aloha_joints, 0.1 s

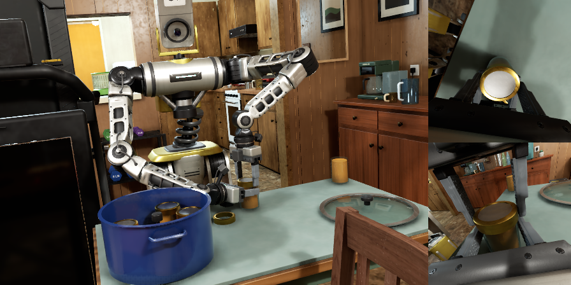R joints 36 12 -75 62 133 -58 70, 317 125 76, -37 91 -17, 93 38 0, 66. L joints 95 31 -130 121 -108 56 -156, 316 127 108, 0 0 -100, 94 33 0, 70. Torso joints 469. Base. Camera 1525 -345 492, -94 28 -18, 30 95 -9
[1.664, 0.540, -2.276, 2.119, -1.883, 0.976, -2.725, 0.64, 0.621, 0.209, -1.303, 1.088, 2.319, -1.010, 1.221, 0.60, 0.469, 0.000, 0.000, 0.000]

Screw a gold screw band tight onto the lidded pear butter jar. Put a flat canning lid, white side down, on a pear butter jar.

[1.666, 0.539, -2.280, 2.122, -1.885, 0.973, -2.746, 0.77, 0.631, 0.200, -1.306, 1.069, 2.320, -1.035, 1.218, 0.54, 0.469, 0.000, 0.000, 0.000]
